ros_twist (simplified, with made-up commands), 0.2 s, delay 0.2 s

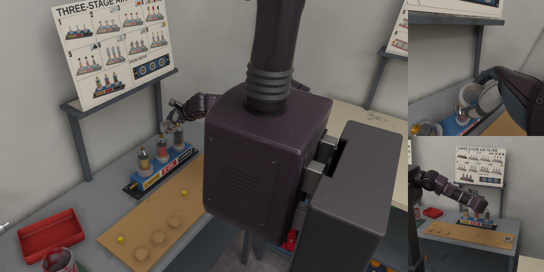R 520 -354 213, 49 31 -81, 53 -85 0, 52, tips 12 4 105, 20 68 105, 5 69 105, -8 34 48, -18 35 43. Base. Camera -91 410 852, 42 -70 -58, -85 -53 2

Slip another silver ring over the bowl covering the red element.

twist: {linear: {x: 0.019, y: 0.013, z: -0.093}, angular: {x: 0.01, y: -0.01, z: 0.04}}
gripper: {position: 0.037}
thumb: {thumb_x: 0.000, thumb_y: 0.000, thumb_z: 0.000}
index: {index_x: 0.000, index_y: 0.000, index_z: 0.000}
middle: {middle_x: 0.000, middle_y: 0.000, middle_z: 0.000}
ring: {ring_x: 0.000, ring_y: 0.000, ring_z: 0.000}
little: {little_x: 0.000, little_y: 0.000, little_z: 0.000}
cmd_vel: {linear: {x: 0.000, y: 0.000}, angular: {z: 0.00}}
